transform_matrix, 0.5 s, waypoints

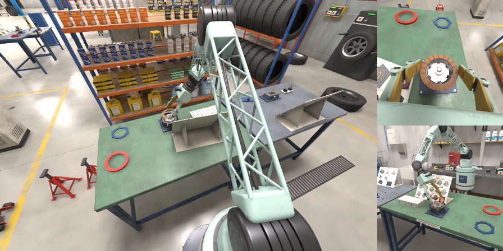R 930 -10 989, 10 62 -78, 99 -15 0, 125. Base. Camera 55 179 1712, 66 -27 -71, -38 -93 0
matrix: 0.119 0.988 0.096 0.930 0.770 -0.153 0.619 -0.010 0.627 0.000 -0.779 0.989; gripper: 0.125
base: 0.000 0.000 0.000

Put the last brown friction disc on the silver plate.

matrix: 0.118 0.987 0.105 0.930 0.757 -0.158 0.634 -0.003 0.643 0.005 -0.766 0.970; gripper: 0.119
